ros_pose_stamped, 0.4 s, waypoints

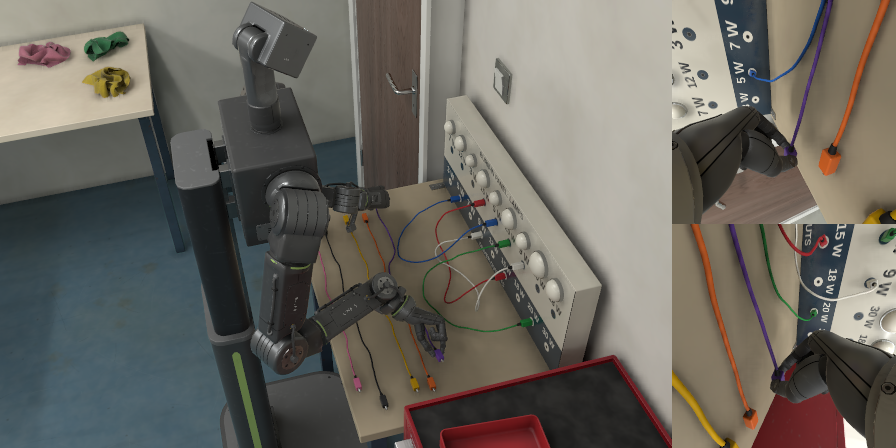R 350 -248 40, 7 -73 -68, 99 11 -2, 2, tips 13 28 104, 13 49 105, 6 37 55, -8 34 50, -18 33 44. L 355 305 40, 7 73 -68, -99 12 2, 2, tips 12 -29 104, 13 -50 106, 5 -37 55, -8 -34 50, -18 -34 45. Base. Camera -55 -1282 1440, 13 73 -67, 97 -23 -6
right_pose: {position: {x: 0.3497, y: -0.2482, z: 0.0395}, orientation: {x: 0.605, y: 0.686, z: -0.276, w: 0.294}}
right_gripper: {position: 0.0025}
right_thumb: {thumb_x: 0.0129, thumb_y: 0.0280, thumb_z: 0.1039}
right_index: {index_x: 0.0132, index_y: 0.0495, index_z: 0.1053}
right_middle: {middle_x: 0.0056, middle_y: 0.0367, middle_z: 0.0549}
right_ring: {ring_x: -0.0079, ring_y: 0.0335, ring_z: 0.0497}
right_little: {little_x: -0.0177, little_y: 0.0332, little_z: 0.0444}
left_pose: {position: {x: 0.3552, y: 0.3050, z: 0.0399}, orientation: {x: -0.606, y: 0.689, z: 0.272, w: 0.291}}
left_gripper: {position: 0.0023}
left_thumb: {thumb_x: 0.0125, thumb_y: -0.0286, thumb_z: 0.1045}
left_index: {index_x: 0.0130, index_y: -0.0500, index_z: 0.1057}
left_middle: {middle_x: 0.0053, middle_y: -0.0369, middle_z: 0.0547}
left_ring: {ring_x: -0.0082, ring_y: -0.0339, ring_z: 0.0498}
left_little: {little_x: -0.0179, little_y: -0.0337, little_z: 0.0447}
base: {forward: 0.0000, left: 0.0000, turn_left: 0.000}

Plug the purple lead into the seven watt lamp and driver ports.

right_pose: {position: {x: 0.3521, y: -0.2391, z: 0.0540}, orientation: {x: 0.552, y: 0.724, z: -0.274, w: 0.311}}
right_gripper: {position: 0.0000}
right_thumb: {thumb_x: 0.0137, thumb_y: 0.0403, thumb_z: 0.0997}
right_index: {index_x: 0.0152, index_y: 0.0371, index_z: 0.1002}
right_middle: {middle_x: 0.0056, middle_y: 0.0378, middle_z: 0.0530}
right_ring: {ring_x: -0.0089, ring_y: 0.0345, ring_z: 0.0479}
right_little: {little_x: -0.0177, little_y: 0.0341, little_z: 0.0429}
left_pose: {position: {x: 0.3579, y: 0.2959, z: 0.0544}, orientation: {x: -0.549, y: 0.728, z: 0.273, w: 0.305}}
left_gripper: {position: 0.0000}
left_thumb: {thumb_x: 0.0135, thumb_y: -0.0425, thumb_z: 0.0994}
left_index: {index_x: 0.0160, index_y: -0.0360, index_z: 0.0997}
left_middle: {middle_x: 0.0053, middle_y: -0.0374, middle_z: 0.0532}
left_ring: {ring_x: -0.0082, ring_y: -0.0344, ring_z: 0.0480}
left_little: {little_x: -0.0177, little_y: -0.0340, little_z: 0.0440}
